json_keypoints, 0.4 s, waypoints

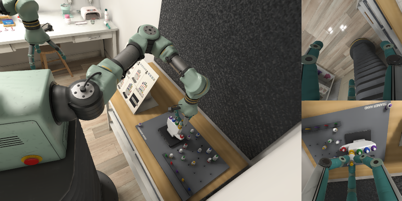R 82 -620 193, 0 0 -100, 92 -40 0, 10, tips 0 -14 145, 11 7 144, -11 7 144. L 482 -13 336, 0 0 -100, 0 -100 0, 142, tips 0 82 147, 71 -41 147, -71 -41 147. Base. Camera -326 -277 820, 65 -26 -71, -26 -96 11
{"right": {"points": [82.2, -619.6, 312.9, 68.3, -613.5, 192.9, 96.1, -625.8, 192.9], "thumb": [0.0, -13.8, 144.6], "index": [11.2, 6.7, 144.1], "middle": [-10.8, 6.8, 144.4]}, "left": {"points": [482.7, -13.2, 456.2, 482.5, -94.1, 336.1, 482.3, 68.0, 336.3], "thumb": [0.0, 82.0, 146.6], "index": [71.1, -41.0, 146.5], "middle": [-71.1, -41.0, 146.5]}, "base": [0.0, 0.0, 0.000]}

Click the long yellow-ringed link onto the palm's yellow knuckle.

{"right": {"points": [82.1, -619.8, 311.4, 58.9, -609.2, 191.5, 105.5, -629.6, 191.4], "thumb": [0.0, 15.8, 124.2], "index": [-23.3, -13.6, 111.6], "middle": [23.2, -15.2, 110.4]}, "left": {"points": [482.1, -13.5, 456.5, 482.1, -94.5, 336.5, 482.0, 67.6, 336.5]}, "base": [-0.1, 0.0, 0.001]}
